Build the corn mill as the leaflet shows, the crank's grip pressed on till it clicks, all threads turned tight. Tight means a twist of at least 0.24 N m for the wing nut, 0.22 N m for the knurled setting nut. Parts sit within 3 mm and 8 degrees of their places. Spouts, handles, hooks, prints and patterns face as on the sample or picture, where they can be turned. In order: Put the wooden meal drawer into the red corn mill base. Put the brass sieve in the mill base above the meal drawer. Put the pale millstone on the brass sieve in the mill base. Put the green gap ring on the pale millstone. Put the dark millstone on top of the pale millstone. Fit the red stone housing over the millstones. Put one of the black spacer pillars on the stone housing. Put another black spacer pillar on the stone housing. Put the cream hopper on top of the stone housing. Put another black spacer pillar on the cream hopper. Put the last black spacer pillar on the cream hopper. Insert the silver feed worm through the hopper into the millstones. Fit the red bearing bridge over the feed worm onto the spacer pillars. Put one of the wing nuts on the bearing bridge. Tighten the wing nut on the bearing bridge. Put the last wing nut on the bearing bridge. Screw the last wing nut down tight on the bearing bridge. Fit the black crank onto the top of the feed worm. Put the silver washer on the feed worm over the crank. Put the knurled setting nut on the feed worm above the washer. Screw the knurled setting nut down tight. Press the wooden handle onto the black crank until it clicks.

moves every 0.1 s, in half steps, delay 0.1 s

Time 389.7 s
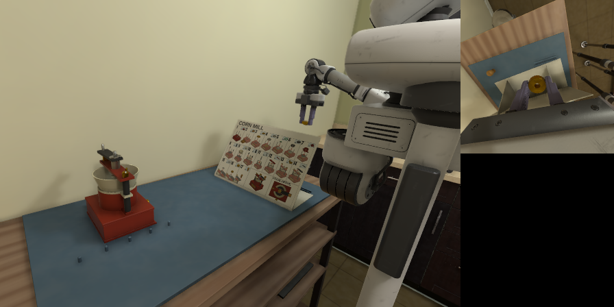C517 R587539502499600501562501422032e636518435

Re500516508
hold
hold
hold
B500502500
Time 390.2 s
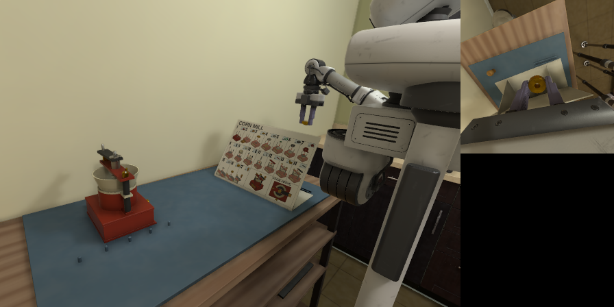C517 R587539502499600501562501422032e636520437

B500507500
B501514500
B501521500
B502527500
B502533500
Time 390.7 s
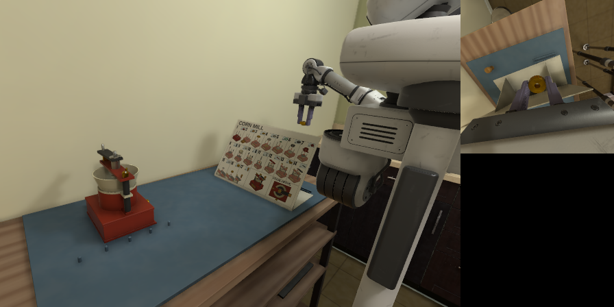C517 R582539497499600501562501422032e630520431

B502537500
B502541500
B502543500
B502544500
R500500500 B502543499
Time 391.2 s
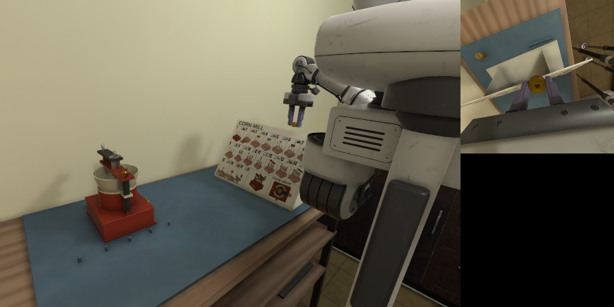C517 R567539483499600501562501422032e616520417

B502542499
B502541500
B502538500
B502533500
B502527500
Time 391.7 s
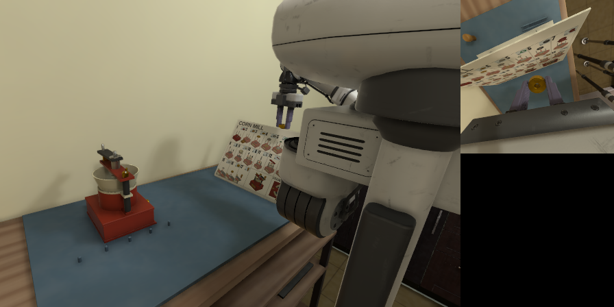C517 R553539469500600501562501421032e601520403

B501522500
B501515500
B500509500
hold
hold
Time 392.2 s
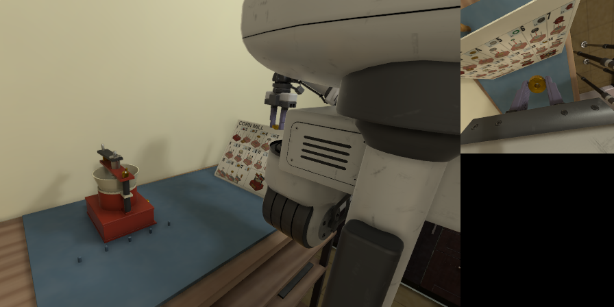C517 R548539464500600501562501422032e596520399

hold
hold
hold
R484500494500490500500e498488496
R468502486500478500500e496474490
R448502478500464500500e490460488
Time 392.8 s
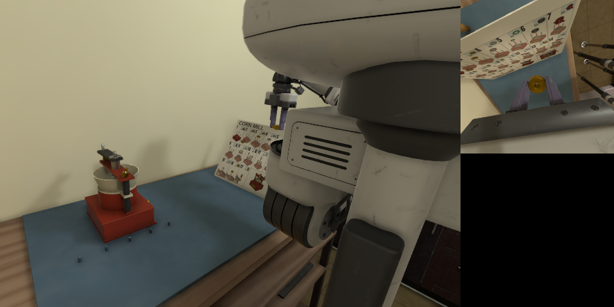C517 R546539464499600501565501424032e596518398

R436502474500452500500e486470498
R424502470500440500500
R418504468500430500500
R418506466500426500500
R420504468500424500500e472498524
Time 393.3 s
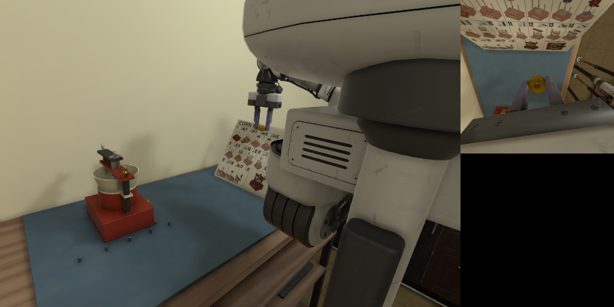C517 R529540457500600501593500464032e591515401

R424502468500422500500e470488518
R428502470500422500500e468490520
R428502472500422502500e468508528
R430504472498422502500
R432504472498422500500e464502526
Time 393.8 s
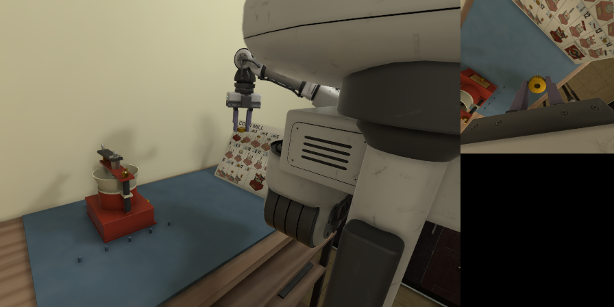C517 R510541448499600501595500531032e583515407

R434502472500422500500e464488518
R434502472500422500500e462496522
R434504474500422500500e458510530
R436504476500422500500e454516532
R436504476500422502500e456500522
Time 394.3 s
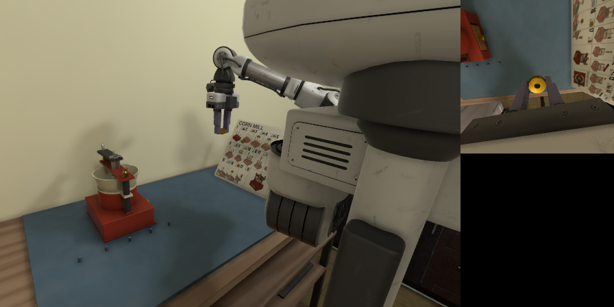C517 R493542441500600501554499584032e572515414

R436502474500422502500e456488514
R436502474500422502500e452494518
R436502474500420500500
R436504474500420500500
R436504474500422500500e444504518
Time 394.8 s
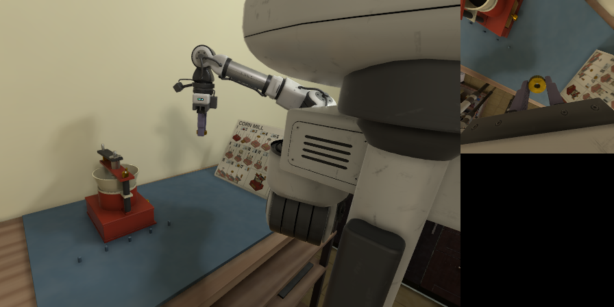C517 R477543435499600501488499599032e559516419

R436504472500422500500e446488508
R434502472500422500500e442492510
R432502472500422502500e436504514
R430502474500422502500e432514516
R430504472500422500500e430512512
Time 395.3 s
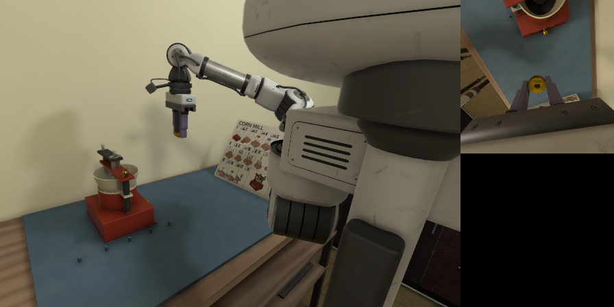C517 R460543427499600500428499569032e544516422

R428504470500422500500e434492502
R426504470500422500500e432488496
R424502470500422500500
R420504468500422500500
R416506466500424500500
